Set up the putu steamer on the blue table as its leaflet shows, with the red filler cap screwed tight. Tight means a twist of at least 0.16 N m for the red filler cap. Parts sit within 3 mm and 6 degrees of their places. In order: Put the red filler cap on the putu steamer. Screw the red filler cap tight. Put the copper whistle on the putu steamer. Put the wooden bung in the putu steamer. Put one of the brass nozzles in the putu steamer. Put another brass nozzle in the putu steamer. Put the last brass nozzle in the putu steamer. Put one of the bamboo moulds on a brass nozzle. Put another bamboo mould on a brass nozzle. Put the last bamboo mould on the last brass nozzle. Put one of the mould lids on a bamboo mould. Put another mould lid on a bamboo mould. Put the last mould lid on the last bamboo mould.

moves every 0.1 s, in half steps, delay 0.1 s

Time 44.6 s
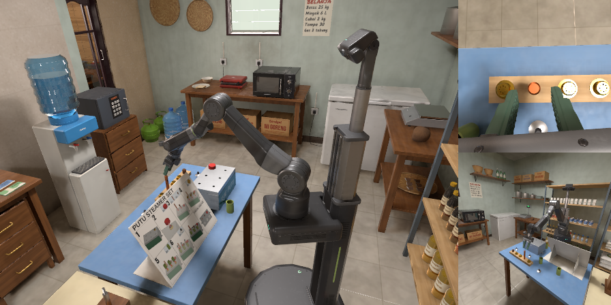C528 R402715598458590513530500595038e483600545

R489560500
R496554501
R498552499
R500536500
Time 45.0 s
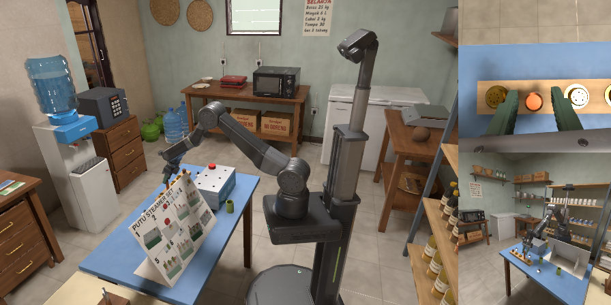C528 R399728599458590513530500595038e477611548

R501518498
hold
hold
hold
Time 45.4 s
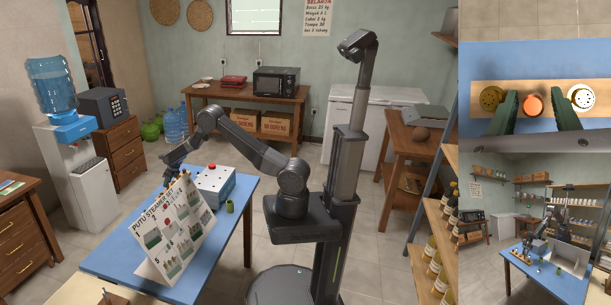C528 R399733599458590513530500595038e475614549

R503498499500500500462
hold
hold
hold
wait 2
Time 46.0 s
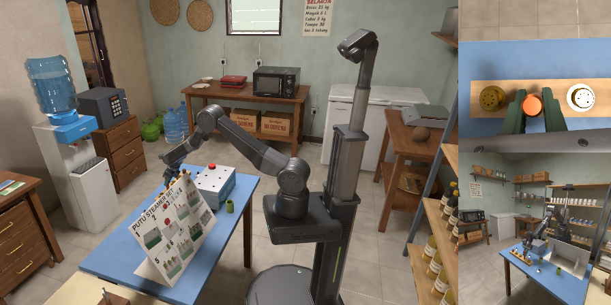C528 R399733599458590513530500595017e475614549

R501492498
R501484498
R503474499
R503468499
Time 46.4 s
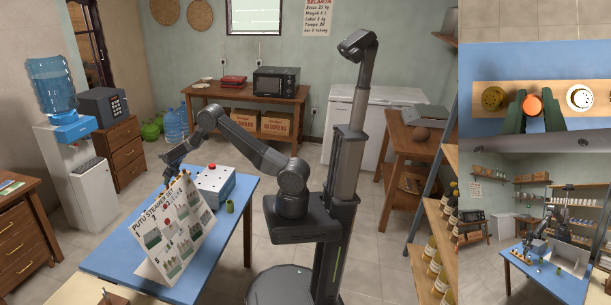C528 R399731599458590513530500595017e475613549

R506462496500492500500
R514456490500482500500
R529448485500468500500
R544440477500454500500
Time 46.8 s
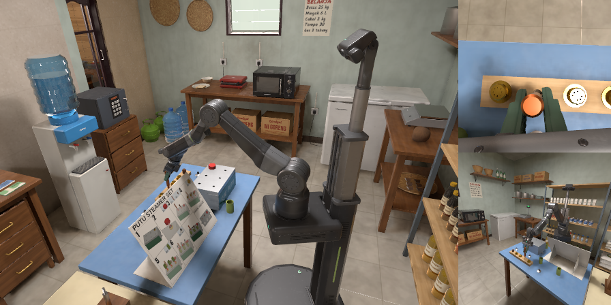C528 R401722598457590509521500598017e478608548

R559438472500440500500
R572438466500426500500
R579440462498418499500
R584444460498416499500
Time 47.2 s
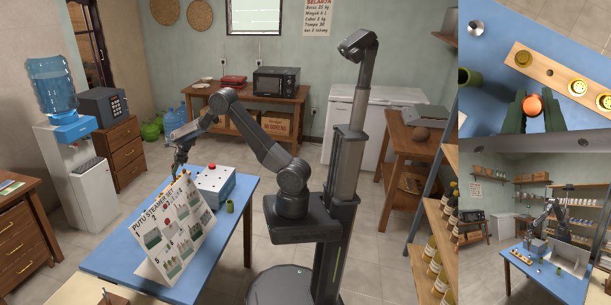C528 R415709592458590489472499596017e489596550

R587452459498416499500
R594458457498416499500
R597470460499422497500
R598486463501432498500
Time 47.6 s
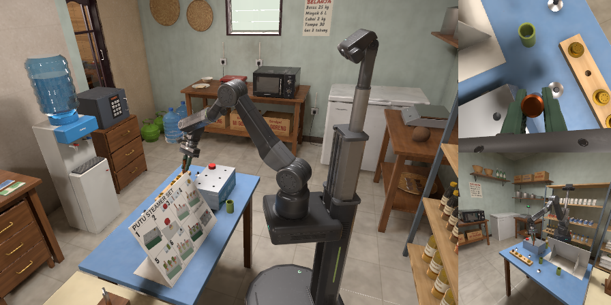C528 R434699583472590466421499562017e499588551

R582500467500446500500
R557512478499464497500
R532516488499482497500
R515508495
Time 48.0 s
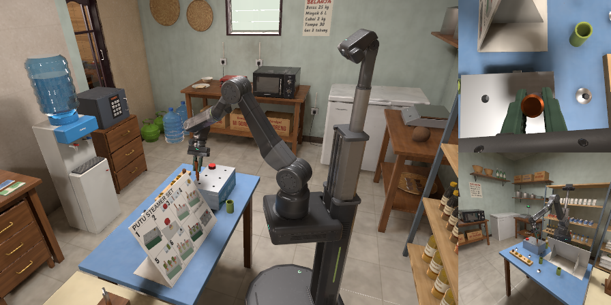C528 R449700577486590458405500531017e503584550

R505500498500498500500
hold
hold
R503508499
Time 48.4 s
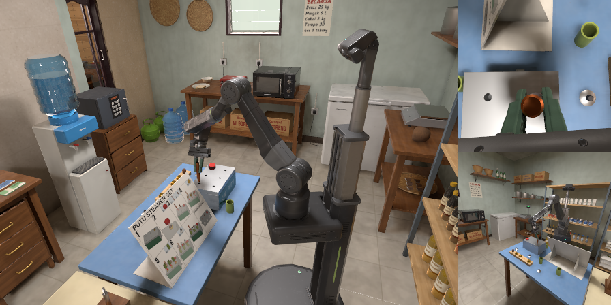C528 R449701577487590458404500529017e503585550

R503516497
R501518496
R501516498502500501500
R503516499
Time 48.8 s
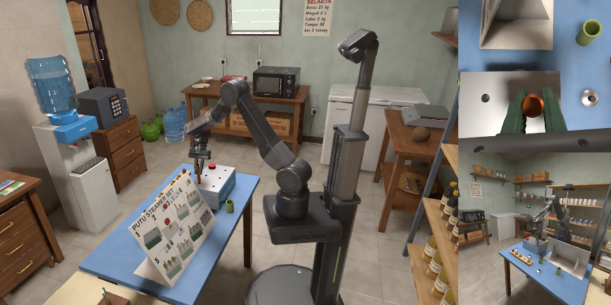C528 R449705577487590458404500529017e501586551

R503518499
R503518499
R503516499
R503508499
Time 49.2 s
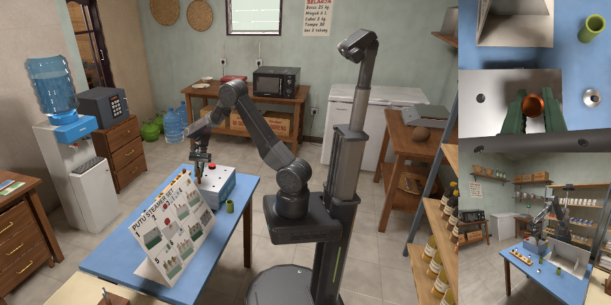C528 R449709577487590458404500529017e500588552

hold
hold
R501502498500500500515
R501500498
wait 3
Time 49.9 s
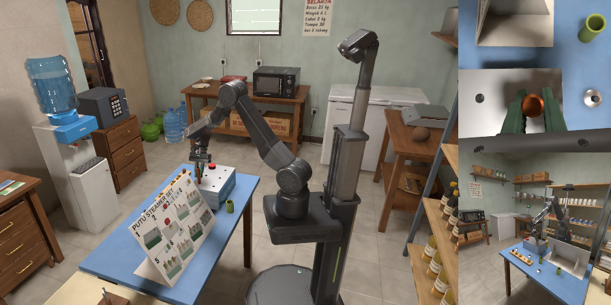C528 R449709577487590458404500529017e499589553

hold
hold
hold
R507498515500510500500
R511496536500520500500
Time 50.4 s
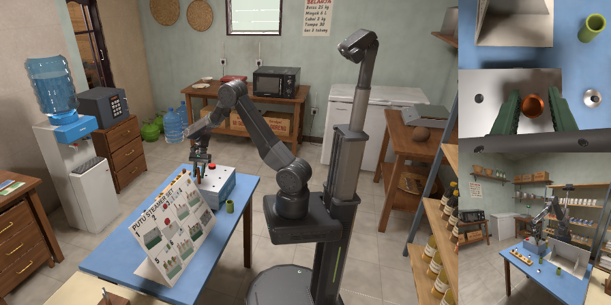C528 R449709577487590458404500529032e499589553

R509496558500534500500
R504496578499548502512
R496498594497560501500
R488500604497570501500
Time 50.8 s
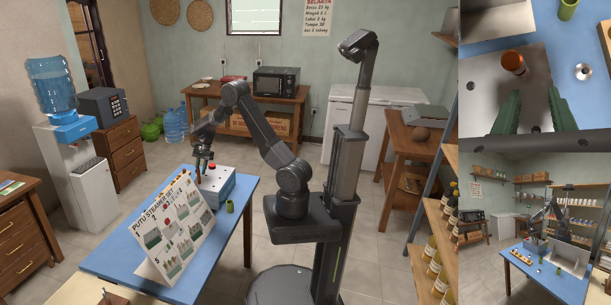C528 R450709590476590462415500552032e503589559

R478504609499574504500
R470506608501574504500
R461512605501574504500
R454520600501572504500
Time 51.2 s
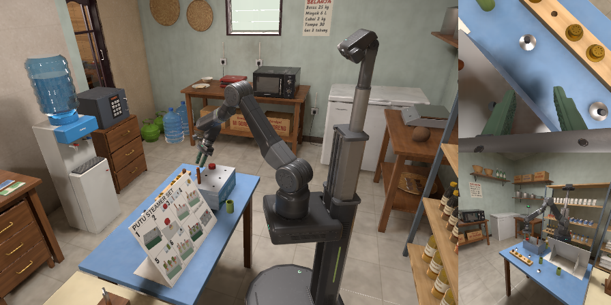C528 R446710614459588479455500589044e506594567

R448530592501568503500
R441540581501562503500
R434548566503554503500
R435552551503544503500
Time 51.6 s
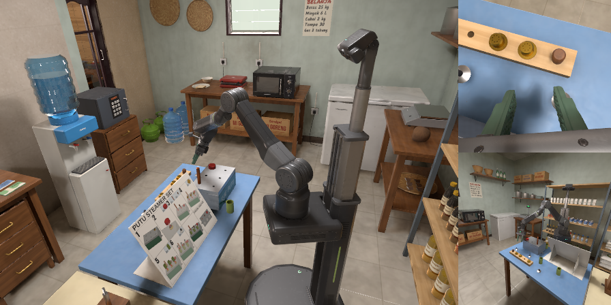C528 R435717635452588502505501600044e500604573

R449544531503530503500
R466530513501518503500
R484514503
R494502500502502501500
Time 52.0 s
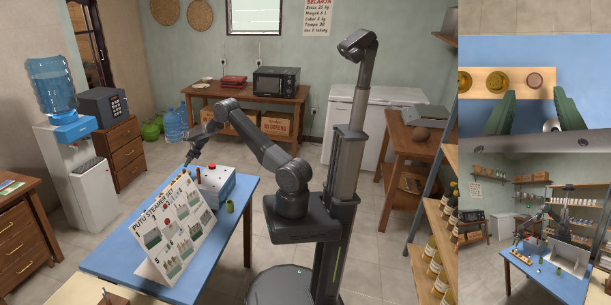C528 R423727643452587514529501596044e492616575

hold
R501498496
R501502498
R486522504
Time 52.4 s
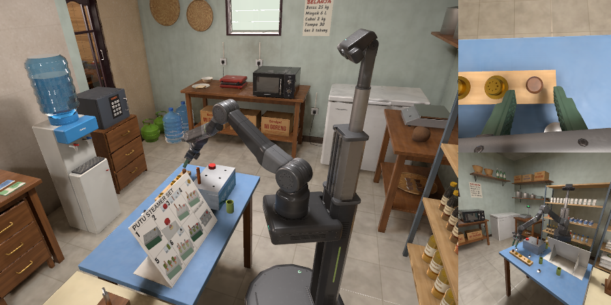C528 R422727643452587515530500595044e491617574

R472544507
R475550506
R487542502
R496528499
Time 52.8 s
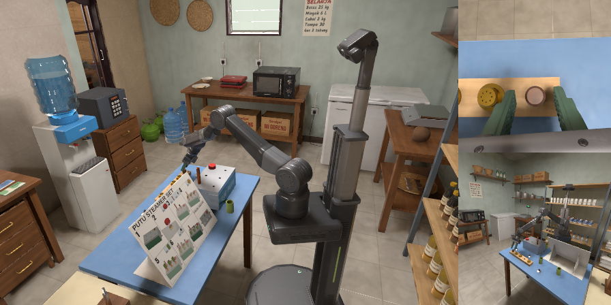C528 R418736644453587515530500595044e487625576

R501516498
hold
hold
hold
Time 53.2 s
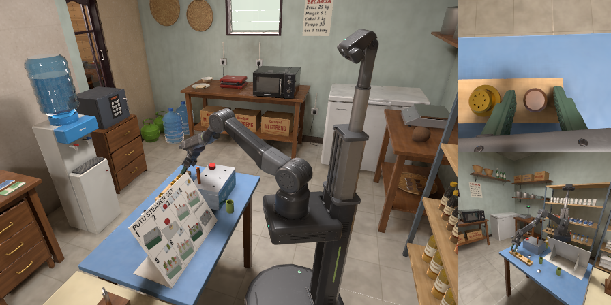C528 R417740644452587515530500595044e486629577

R503498499502500501460
R503498499502500501460
R503498499500500500460
hold
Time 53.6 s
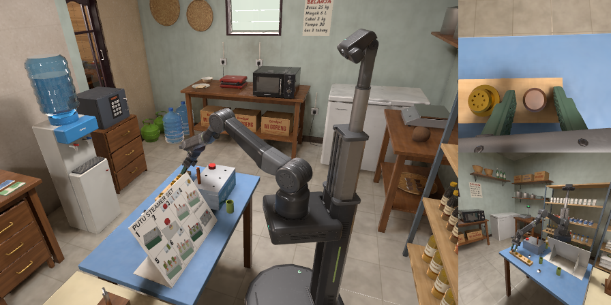C528 R417740645452586516530499595044e486629577

R501498498500500500464
hold
R501492498
R503482499
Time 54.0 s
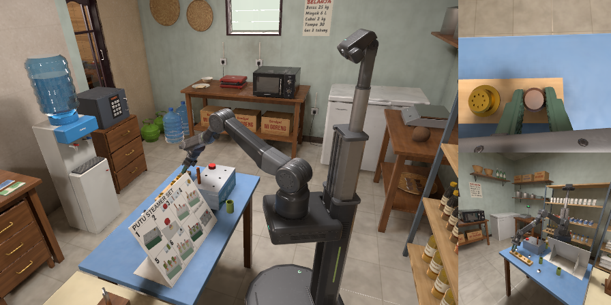C528 R417740644452587515530500595024e486629577

R503472499
R503464499
R507458492
R517452481
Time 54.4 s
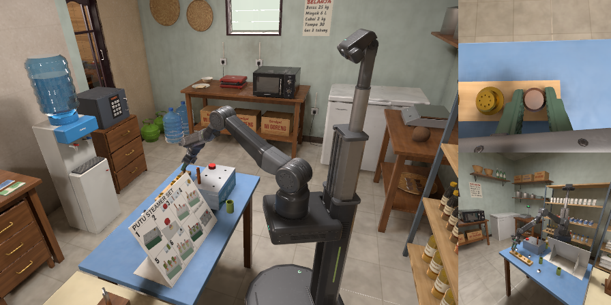C528 R417734644452586515530500595024e487625576

R529444466500498500500
R541440451500496500500
R551438440500496500500
R558440433498496499500
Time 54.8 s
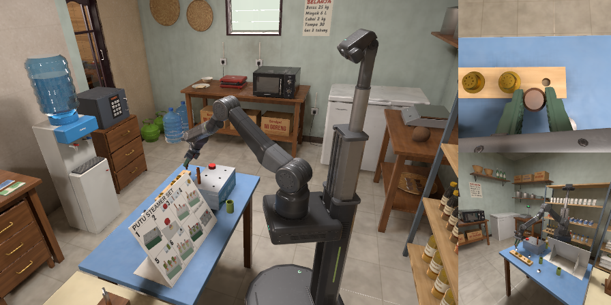C528 R426721634452586515528499596024e494606569

R562444428498496499500
R563448425500494500500
R566454422500494500500
R569462420499494497500
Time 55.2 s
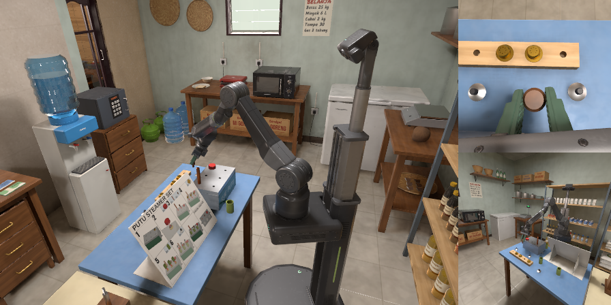C528 R438710620451586513525499597024e501593561

R569474419499494497500
R567488418498494499500
R558502432500496500500
R540514453500496500500
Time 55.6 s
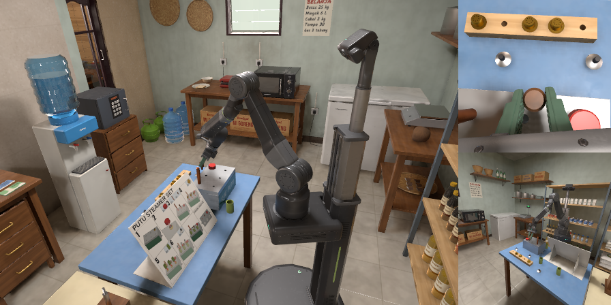C528 R452706603451586511521499598024e511580552

R522516474
R510508489
hold
hold
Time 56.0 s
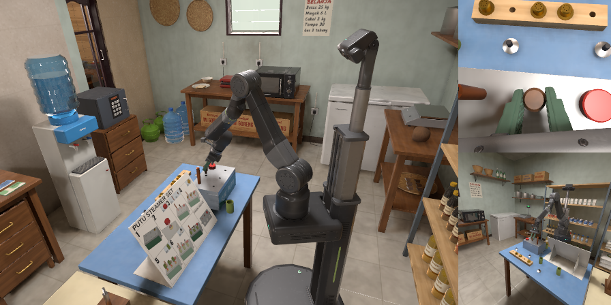C528 R457709598451586510520500598024e513578550

hold
R501508498
R501518498
R500518500
R502516501
